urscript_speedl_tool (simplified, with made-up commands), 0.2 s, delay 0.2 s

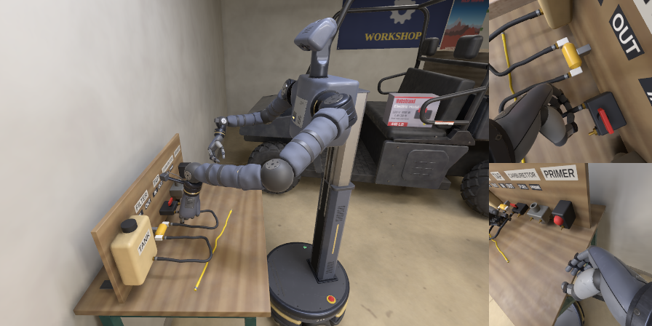R -148 547 1181, 45 65 -61, -88 42 -21, 21, tips 15 29 124, 21 65 125, 4 65 125, -12 65 122, -27 68 110. L -262 596 769, -31 72 61, 2 -64 77, 0, tips 18 -36 106, 19 -55 108, 7 -46 63, -10 -44 56, -22 -42 50. Base. Camera 655, -1 44 90, 100 2 0

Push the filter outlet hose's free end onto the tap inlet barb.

right: speedl(in_tool([0.000, 0.000, 0.000, 0.00, 0.00, 0.00]), a=5)
right: rq_move(200)
right: set_thumb([0.000, 0.000, 0.000])
right: set_index([0.000, 0.000, 0.000])
right: set_middle([0.000, 0.000, 0.000])
right: set_ring([0.000, 0.000, 0.000])
right: set_little([0.000, 0.000, 0.000])
left: speedl(in_tool([-0.038, -0.006, -0.013, 0.00, 0.00, 0.00]), a=5)
left: rq_move(254)
left: set_thumb([0.000, 0.000, 0.000])
left: set_index([0.000, 0.000, 0.000])
left: set_middle([0.000, 0.000, 0.000])
left: set_ring([0.000, 0.000, 0.000])
left: set_little([0.000, 0.000, 0.000])
set_base([0.000, 0.000, 0.00])
